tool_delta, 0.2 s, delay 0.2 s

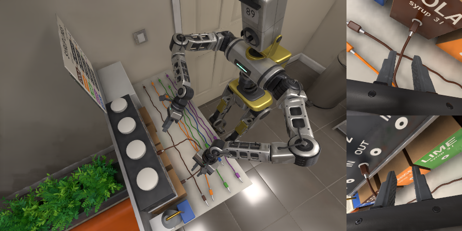R -129 731 376, -56 67 -49, -16 48 86, 27. L 17 865 185, -45 85 -27, -69 -14 71, 27. Base. Camera 1821, -10 85 52, 99 12 0

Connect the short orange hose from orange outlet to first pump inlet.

R493586491470512515500 L457498482521504473500
